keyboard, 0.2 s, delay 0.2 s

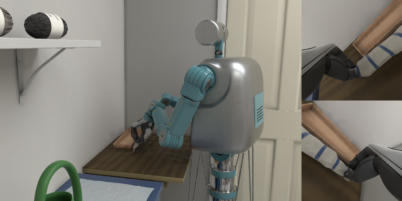R -2 525 1924, 2 99 13, -95 -2 32, 0, tips 16 36 124, 21 51 125, 4 47 125. L -65 526 1673, -2 100 0, 97 2 -24, 0, tips 14 -35 125, 20 -50 125, 5 -47 125. Base. Camera 600, 0 18 98, 100 -1 0

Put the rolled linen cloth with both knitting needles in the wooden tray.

R> a19 f2 w30 i2 q1 j2 L> a16 f3 w29 i1 q1 j3
